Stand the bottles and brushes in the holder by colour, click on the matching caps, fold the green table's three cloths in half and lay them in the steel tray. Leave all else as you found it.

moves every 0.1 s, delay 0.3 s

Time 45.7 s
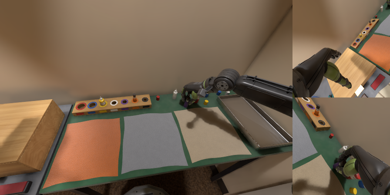C545 R553615357499600501443499582013t515531625i523558625m506560625r490540559l479540554e622560284 L378546290500600500479500402096t515512623i521394624m504394625r487393622l472396602e366552216 E492545

R500471499t500512497m499494498r499501499l500501499e500490501
R500464499e500488501
R498463499r499501499e498490504
R493467499i500495498m500493497r500502499e496492508
R481477500e490493514
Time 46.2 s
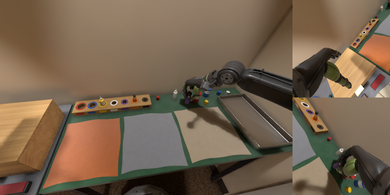C545 R553605357499600501443499582013t515531625i523558625m506560626r490541557l479542551e622558284 L378546290500600500479500402096t515512623i521394624m504394625r487393622l472396602e366552216 E492545

R469488501500501500500
R463495501
R462498501500502500500
R463500501
R463500501500501500500
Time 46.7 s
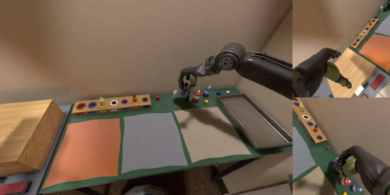C545 R543592358499600501443499582013t515531625i524558625m506560626r490543556l478542551e618554290 L378546290500600500479500402096t515512623i521394624m504394625r487393622l472396602e366552216 E492545

R463499500500501500500
R463499500500501500500e473495523
R463499501500501500500
R463499501
R463499500500501500500
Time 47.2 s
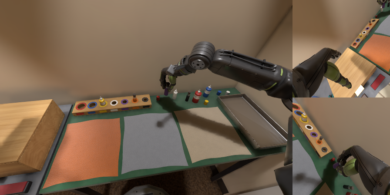C545 R522592358500600500445500584013t515531625i524558625m506560626r490543556l478542551e606554303 L378546290500600500479500402096t515512623i521394624m504394625r487393622l472396602e367552216 E492545

R463499500501502500500
R463499500
R463499500500501501500e467496514
R464499500500501501500e467494512
R464499501501501500500
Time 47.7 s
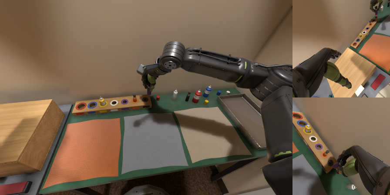C545 R500592358500600500447500585013t515531625i524558625m506560626r490543556l478542551e589552315 L378546290500600500479500402096t515512623i521394624m504394625r487393622l472396602e367552216 E492545

R464499501501501500500t501512496i499496499
R465501500500502500500
R468508500
R475517500
R487524500
